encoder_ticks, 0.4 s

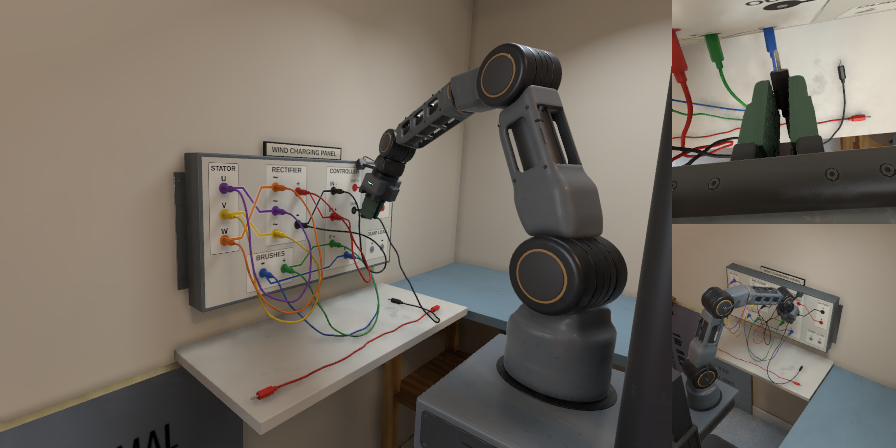R joints 20 15 97 12 45 -28, 552 -153 269, 42 0 -91, 2 -100 1, 12. Torso joints 503. Base. Camera -62 615 378, 69 -71 -15, -72 -70 3
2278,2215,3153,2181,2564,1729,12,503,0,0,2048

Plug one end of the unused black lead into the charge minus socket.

2281,2242,3096,2170,2596,1737,0,503,0,0,2048
